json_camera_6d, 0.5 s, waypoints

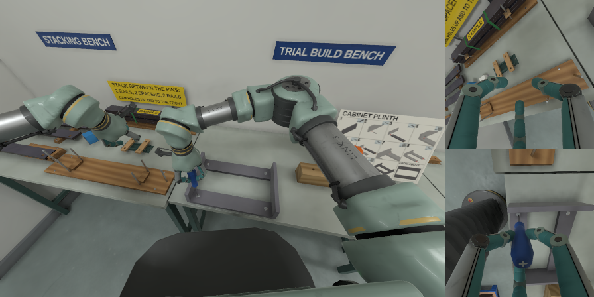R -112 103 542, 2 67 74, 67 -56 49, 21, tips 0 -16 145, 17 9 146, -17 10 145. L -366 -46 569, -11 20 97, 96 27 6, 48, tips 0 31 146, 28 -16 147, -28 -16 146. Base. Camera 622, 0 -70 -71
{"right": {"position": [-0.112, 0.103, 0.542], "rotation": [-0.744, -0.483, 0.463, 0.668, -0.559, 0.491], "gripper": 0.021, "thumb": [0.000, -0.016, 0.145], "index": [0.017, 0.009, 0.146], "middle": [-0.017, 0.010, 0.145]}, "left": {"position": [-0.366, -0.046, 0.569], "rotation": [0.249, -0.941, 0.227, 0.962, 0.268, 0.057], "gripper": 0.048, "thumb": [0.000, 0.031, 0.146], "index": [0.028, -0.016, 0.147], "middle": [-0.028, -0.016, 0.146]}, "base": [0.000, 0.000, 0.000]}

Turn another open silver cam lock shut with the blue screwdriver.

{"right": {"position": [-0.111, 0.105, 0.545], "rotation": [-0.714, -0.504, 0.486, 0.699, -0.538, 0.471], "gripper": 0.007, "thumb": [-0.001, -0.001, 0.137], "index": [-0.004, -0.002, 0.133], "middle": [0.004, 0.001, 0.133]}, "left": {"position": [-0.366, -0.046, 0.569], "rotation": [0.250, -0.941, 0.228, 0.961, 0.269, 0.058], "gripper": 0.047, "thumb": [0.000, 0.031, 0.146], "index": [0.028, -0.016, 0.146], "middle": [-0.028, -0.016, 0.146]}, "base": [0.000, 0.000, 0.000]}
